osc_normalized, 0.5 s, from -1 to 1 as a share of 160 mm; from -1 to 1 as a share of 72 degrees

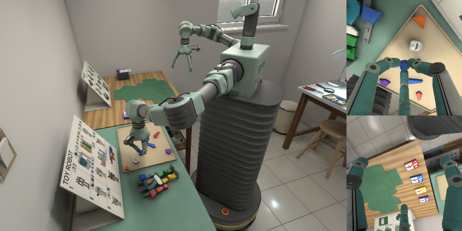R 441 -101 310, 0 0 -100, 0 100 0, 142, tips 0 -82 147, 71 41 147, -71 41 147. L 311 528 81, 0 0 -100, 84 54 0, 17, tips 0 16 146, 14 -9 146, -15 -8 146. Base. Camera -230 1049 748, 47 -70 -54, -83 -55 -1

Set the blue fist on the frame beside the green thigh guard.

[0.000, 0.000, 0.000, 0.000, 0.000, 0.000, -1.00, 0.000, 0.000, 0.000, 0.000, 0.000, 0.000, 0.000, 0.000, 0.000, -0.463, 0.142, -0.136, -0.006, 0.003, 0.481, 0.97, 0.000, 0.000, 0.000, 0.000, 0.000, 0.000, 0.000, 0.000, 0.000, 0.000, 0.000, 0.000]
